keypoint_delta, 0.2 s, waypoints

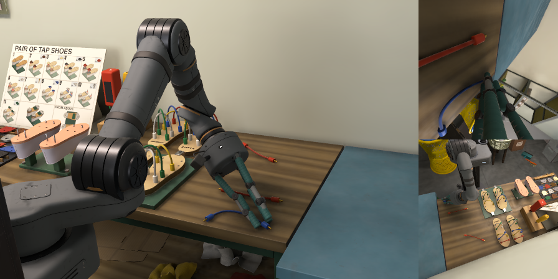R 80 576 933, 45 60 -66, 89 -40 24, 22. Base. Camera 598, -2 39 92, 100 6 0

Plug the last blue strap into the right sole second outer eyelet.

R500502501496503498505499500 B500500500
